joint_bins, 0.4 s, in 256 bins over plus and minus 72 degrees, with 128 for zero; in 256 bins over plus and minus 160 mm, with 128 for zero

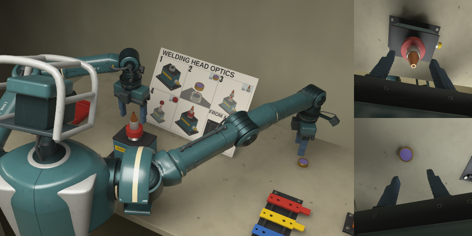R joints -66 126 -1 17 -18 88 -139, 408 -718 93, 1 1 -100, -100 5 -1, 54. L joints 116 -12 -89 67 -66 95 -126, 389 -146 198, 1 -1 -100, -45 -89 1, 70. Torso joints 312. Base. Camera -704 -343 999, 81 4 -59, 6 -100 2

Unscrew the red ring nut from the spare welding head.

128 128 128 128 128 128 128 126 117 129 128 135 118 125 77 162 128 128 128 128
